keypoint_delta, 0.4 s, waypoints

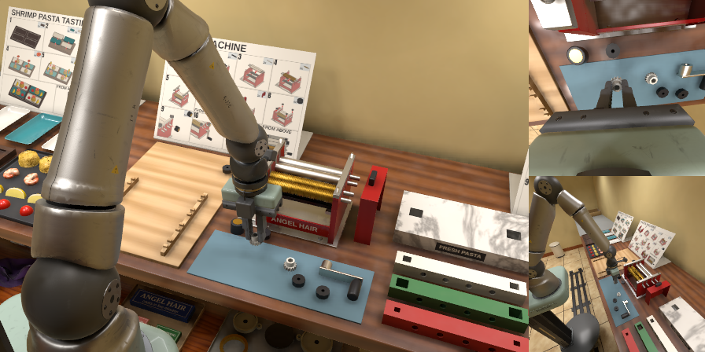R -6 720 788, 8 100 -3, 93 -8 -35, 16. Base. Camera 777, 1 59 81, 100 -2 0

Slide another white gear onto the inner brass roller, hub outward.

R419493550604479460570466473 B500500500
